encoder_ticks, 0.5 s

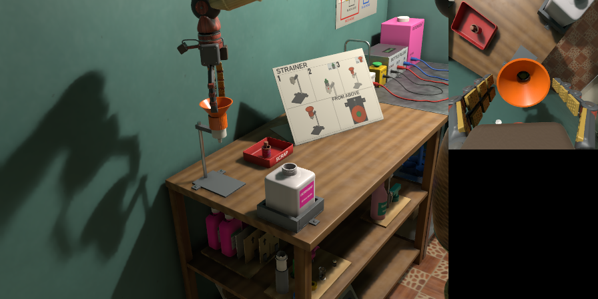R joints -25 48 11 47 0 73 168, 749 338 294, 0 0 -100, -61 80 0, 111. Torso joints 251. Base. Camera -127 1242 761, 62 -65 -45, -75 -66 -9
1762,2589,2177,2588,2048,2883,3958,111,251,0,0,2048

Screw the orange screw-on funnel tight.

1761,2591,2176,2586,2046,2886,3507,111,251,0,0,2048
